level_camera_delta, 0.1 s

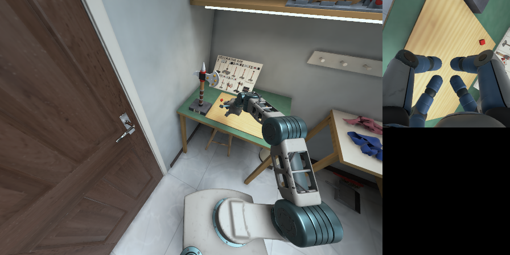R 282 628 693, 0 82 58, 64 -44 63, 27, tips 0 -23 156, 22 0 155, 0 22 155, -22 0 155. Base. Camera 765, 0 77 64, 100 0 0

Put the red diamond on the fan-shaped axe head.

R500500501500500500497t500500500i500500501m500500500r500500501 B520500498
